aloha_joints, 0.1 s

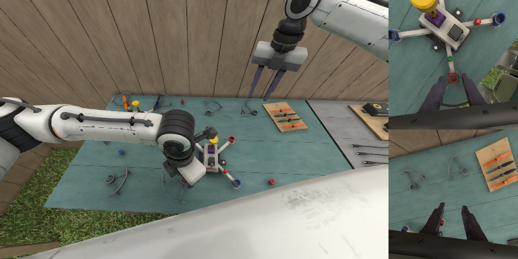R joints 96 60 -84 95 94 -101 73, 474 -345 196, 0 0 -100, -61 -80 0, 44. L joints 82 10 -94 117 82 -89 46, 274 -15 67, -3 1 -100, -88 -47 2, 45. Torso joints 354. Base. Camera 141 -17 514, 58 -14 -80, -23 -97 0
[1.423, 0.169, -1.633, 2.047, 1.433, -1.561, 0.798, 0.35, 1.670, 1.043, -1.463, 1.654, 1.633, -1.760, 1.270, 0.35, 0.354, 0.000, 0.000, 0.000]

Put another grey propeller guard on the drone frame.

[1.477, 0.241, -1.564, 2.112, 1.515, -1.606, 0.742, 0.35, 1.621, 0.952, -1.479, 1.597, 1.598, -1.706, 1.309, 0.43, 0.354, 0.000, 0.000, 0.000]
